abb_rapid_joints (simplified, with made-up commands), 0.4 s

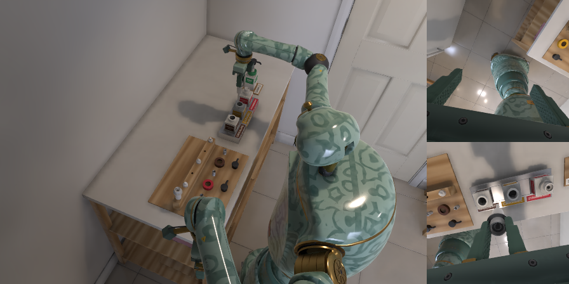R joints 82 99 -68 93 134 -119 50, 329 -605 289, 1 2 -100, -25 -97 -2, 23. L joints 143 53 -109 123 160 -112 103, 350 218 409, 0 0 -100, 0 -100 0, 110. Torso joints 344. Base. Camera 300 562 1292, 7 -63 -77, -99 -15 3
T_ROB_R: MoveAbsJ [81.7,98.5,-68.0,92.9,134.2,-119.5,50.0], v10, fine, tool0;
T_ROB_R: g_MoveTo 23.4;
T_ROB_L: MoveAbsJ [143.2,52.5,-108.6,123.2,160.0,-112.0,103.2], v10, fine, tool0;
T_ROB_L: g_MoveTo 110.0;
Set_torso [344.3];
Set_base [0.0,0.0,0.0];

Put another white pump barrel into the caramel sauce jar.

T_ROB_R: MoveAbsJ [77.4,98.4,-77.9,84.7,124.7,-99.9,31.5], v300, fine, tool0;
T_ROB_R: g_MoveTo 18.4;
Set_base [0.0,-0.1,0.0];
